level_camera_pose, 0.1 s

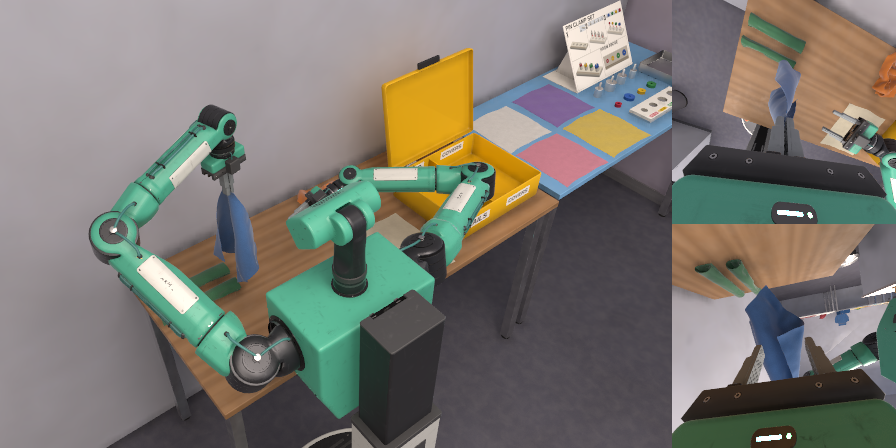R -125 1275 1402, -75 33 -58, 61 0 -79, 60. L -297 1065 1311, 0 100 1, 63 0 77, 2. Base. Camera 1519, -1 67 74, 100 1 0
R469819601425533442561500421060 L426766578500600501563500577002 B500500500

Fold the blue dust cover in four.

R467819599425531442561499421059 L425766578500600501572499570000
